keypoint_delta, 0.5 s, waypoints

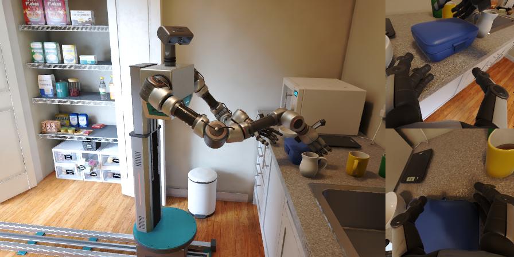R 615 489 1221, 74 60 31, 13 33 -94, 94, tips 0 -57 145, 23 55 146, 0 55 146, -23 56 147. L 433 534 1380, 66 38 -65, -70 0 -71, 85, tips 0 56 145, 23 -77 145, 0 -46 147, -23 -41 147. Base. Camera 1493, 0 32 95, 100 -1 0

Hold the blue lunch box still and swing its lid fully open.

R496500509500499505501502497t500500500i500500500m500500500r500499500 L499500500496500497503500503t500500500i500501500m500500500r500500500 B500500500
